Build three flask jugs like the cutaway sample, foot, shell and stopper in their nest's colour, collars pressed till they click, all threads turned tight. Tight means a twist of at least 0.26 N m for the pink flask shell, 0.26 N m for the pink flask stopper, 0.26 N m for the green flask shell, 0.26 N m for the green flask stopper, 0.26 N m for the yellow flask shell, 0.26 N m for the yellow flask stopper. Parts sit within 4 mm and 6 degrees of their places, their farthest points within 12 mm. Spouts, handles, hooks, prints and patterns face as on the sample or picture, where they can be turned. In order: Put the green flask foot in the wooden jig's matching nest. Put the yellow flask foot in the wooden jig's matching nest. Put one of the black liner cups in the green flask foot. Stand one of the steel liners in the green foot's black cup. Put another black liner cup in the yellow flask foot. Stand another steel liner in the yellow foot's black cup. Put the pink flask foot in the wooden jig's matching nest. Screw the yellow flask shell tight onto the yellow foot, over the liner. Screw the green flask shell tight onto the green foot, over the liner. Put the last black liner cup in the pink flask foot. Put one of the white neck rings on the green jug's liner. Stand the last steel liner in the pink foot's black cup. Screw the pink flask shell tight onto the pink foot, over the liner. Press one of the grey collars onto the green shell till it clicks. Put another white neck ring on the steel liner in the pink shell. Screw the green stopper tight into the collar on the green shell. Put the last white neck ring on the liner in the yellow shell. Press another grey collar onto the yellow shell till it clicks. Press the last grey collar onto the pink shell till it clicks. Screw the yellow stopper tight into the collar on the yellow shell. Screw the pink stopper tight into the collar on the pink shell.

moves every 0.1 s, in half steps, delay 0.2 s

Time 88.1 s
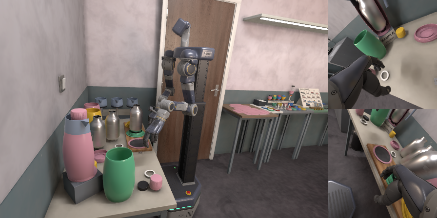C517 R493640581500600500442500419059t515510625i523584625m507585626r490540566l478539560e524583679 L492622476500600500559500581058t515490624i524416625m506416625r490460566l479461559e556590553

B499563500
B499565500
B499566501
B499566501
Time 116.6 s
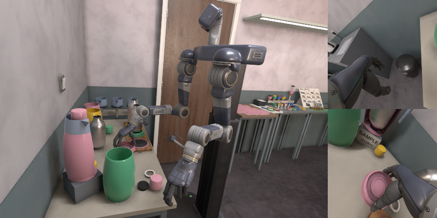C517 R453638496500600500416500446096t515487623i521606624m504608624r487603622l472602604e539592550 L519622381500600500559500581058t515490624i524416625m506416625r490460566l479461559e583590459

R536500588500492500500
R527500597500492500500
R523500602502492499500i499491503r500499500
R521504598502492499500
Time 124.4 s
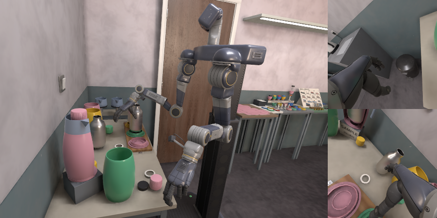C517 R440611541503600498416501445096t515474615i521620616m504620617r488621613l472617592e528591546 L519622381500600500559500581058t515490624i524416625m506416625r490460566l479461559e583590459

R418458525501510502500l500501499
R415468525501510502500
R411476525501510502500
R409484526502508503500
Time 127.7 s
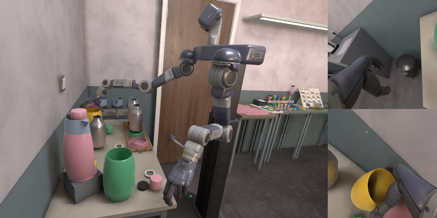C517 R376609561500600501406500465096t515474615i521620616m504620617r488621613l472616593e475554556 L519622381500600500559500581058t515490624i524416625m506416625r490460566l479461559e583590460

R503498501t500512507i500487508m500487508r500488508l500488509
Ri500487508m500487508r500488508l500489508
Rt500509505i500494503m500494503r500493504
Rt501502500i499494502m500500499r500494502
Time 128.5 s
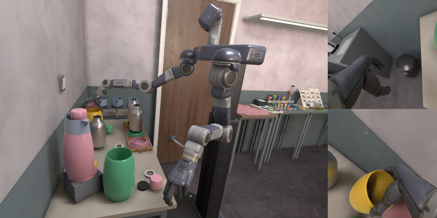C517 R376609561499600500406499465096t516479618i521612622m504611623r488606621l473602604e475554556 L519622381500600500559500581058t515490624i524416625m506416625r490460566l479461559e583590460

R504502500501500497500
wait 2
Ri500496501
R506494499t500505501e496486497 L503492501e499494498
R506482499e496474497 L503480501e499482498
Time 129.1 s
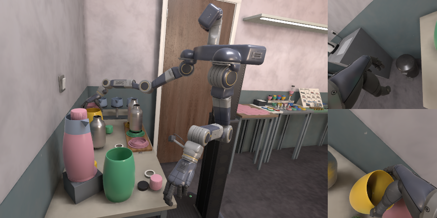C517 R376609561498600500406499465096t515479618i521611622m504609622r488606621l473602603e475555556 L519622381500600500559500581058t515490624i524416625m506416625r490460566l479461559e583590460

R504466500e496460500 L502468499e497468499
R503452501e497452502 L502456499e496460497
R503442501e497450502 L503448501e496458497
R503444501e497452499 L503450501e496460497
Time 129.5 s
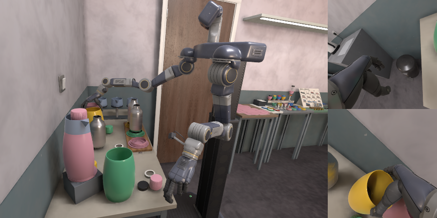C517 R376605560500600500406500465096t515480618i522611622m504609622r488606621l473602603e475551555 L519617381500600500559500581058t515490624i524416625m506416625r490460566l479461559e583586460

R503452501e497454499 L502456499e496460497
R503456498e498456501 L502458499e496460497
R503456498e498456501 L503458501e497460499
R504458500e498456501 L503460501e497460499
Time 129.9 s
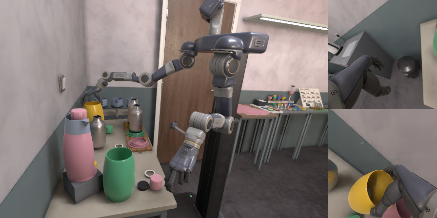C517 R376594561500600501406500465096t515480618i522611622m504609622r488606621l473602603e475541555 L519607381500600500559500581058t515490624i524416625m506416625r490460566l479461559e583577459

R504460500e497456502 L503462501e499460498
R503458501e497456504 L502460499e499460498
R503456501e497454502 L502458499e496460497
R503456501e498454501 L502460499e497460499
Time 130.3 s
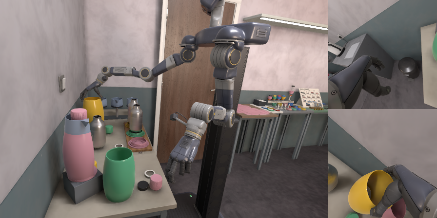C517 R376585561500600501406500465096t515480618i522611622m504609622r488606621l473602603e475532555 L519597381500600500559500581058t515490624i524416625m506416625r490460566l479461559e583568459

R503460498e498456501 L503462501e500460500
R503468498e499456503 L503470501e503460501
R504480500e497466504 L502482499e502470499
hold
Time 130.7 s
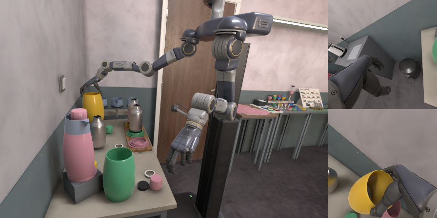C517 R376576561500600501406500465096t515480618i522611622m504609622r488606621l473602603e475523555 L519589381500600500559500581058t515490624i524416625m506416625r490460566l479461559e583559459

hold
hold
hold
hold
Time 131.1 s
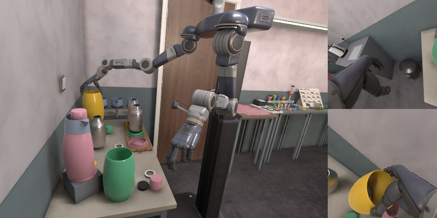C517 R376574561500600500406500465096t515480618i522611622m504609622r488606621l473602603e475519555 L519587381500600500559499581058t515490624i524416625m506416625r490460566l479461559e584555459

R508482502 L504498500
R513464507500502500500
R519440513
R525418516500504500500
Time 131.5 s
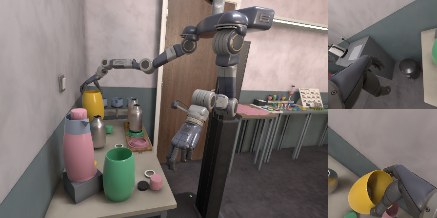C517 R376573561500600501406500465096t515480618i522611622m504609622r488606621l473602603e475520555 L519586381500600500559500581058t515490624i524416625m506416625r490460566l479461559e584555460

R529404518
R532404521500504500500
R535410526498504501500
R541420532500504500500
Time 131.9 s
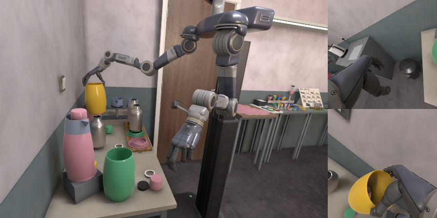C517 R381557564499600501405499468096t515480618i522611622m504609622r488606621l473602603e477522554 L519586381500600500559500581058t515490624i524416625m506416625r490460566l479461559e584555460

R549434539500506500500
R556446542
R562460550500504500500
R568472556500504500500
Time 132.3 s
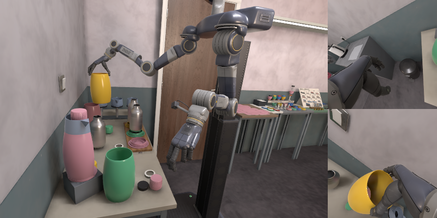C517 R389540571498600501404498471096t515480618i522611622m504609622r488606621l473602603e478523555 L519586381500600500559500581058t515490624i524416625m506416625r490460566l479461559e584555460

R575484561499504498500
R580492565497504499500
R584498568498504501500
R583502566500504500500e521520518
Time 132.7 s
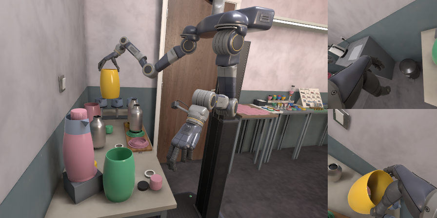C517 R404533583498600500403498474096t515480618i522611622m504609622r488605621l473602603e481527559 L519586381500600500559500581058t515490624i524416625m506416625r490460566l479461559e583555460

R583506566500504500500
R582508564
R582514564
R579520563
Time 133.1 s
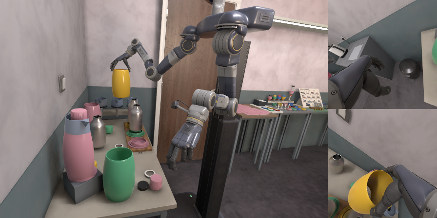C517 R422534597497600500403497477096t515480618i522611622m504609622r488605621l473602603e487533563 L519586381500600500559500581058t515490624i524416625m506416625r490460566l479461559e583555460

R572526558
R561532548
R538546527
R515552510502502499500
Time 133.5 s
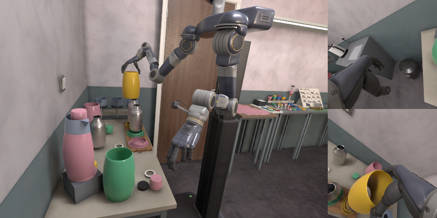C517 R439539611497600500403497478096t515480618i522611622m504609622r488605621l473602603e493537570 L519586381500600500559500581058t515490624i524416625m506416625r490460566l479461559e583555459

R504542500
R502526499
R502512499500500500500
hold
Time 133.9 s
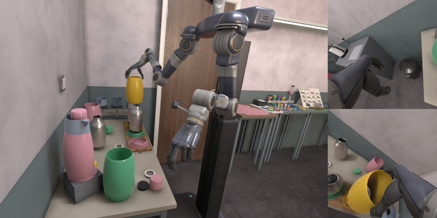C517 R444549615497600500402498478096t515480618i522611622m504609622r488605621l473602603e498541569 L519586381500600500559500581058t515490624i524416625m506416625r490460566l479461559e583555459

hold
hold
hold
hold
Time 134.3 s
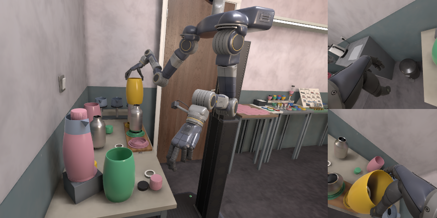C517 R444551615498600500402498478096t515480618i522611622m504609622r488605621l473602603e499542568 L519586381500600500559500581058t515490624i524416625m506416625r490460566l479461559e583555459

hold
hold
R503496498
hold
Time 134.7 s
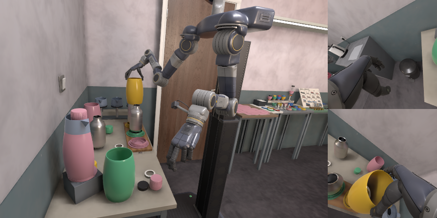C517 R444551615498600500402498478096t515480618i522611622m504609622r488605621l473602603e499542568 L519586381500600500559500581058t515490624i524416625m506416625r490460566l479461559e583555459

hold
hold
R502506499501496502500
R504516500500490504500
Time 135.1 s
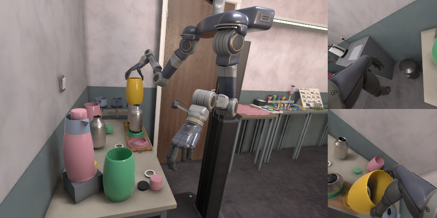C517 R444551615497600500402498478096t515480618i522611622m504609622r488605621l473602603e499542568 L519586381500600500559500581058t515490624i524416625m506416625r490460566l479461559e583555459

R504532500501482506500
R504548500503476505500
R504560500501468502500
R504568500500464500500
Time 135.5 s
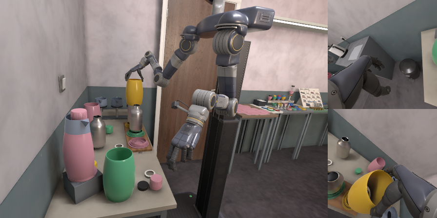C517 R444555615495600500404495471096t515480618i522611622m504609622r488605621l473602603e500543568 L519586381500600500559500581058t515490624i524416625m506416625r490460566l479461559e583555459

R504572500500464500500
R504574500501462502500
R504574500501462502500
R506572499500464500500
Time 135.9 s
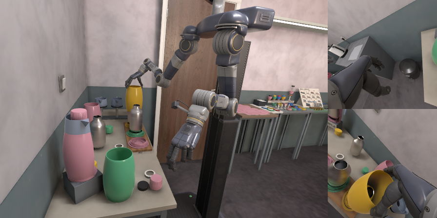C517 R444570615494600499415495447096t515480618i522611622m504609622r488605621l473602603e503544571 L519586381500600500559500581058t515490624i524416625m506416625r490460566l479461559e583555459

R504570500500464500500
R504566500501466502500
R503548498501476502500
R503528498500486500500
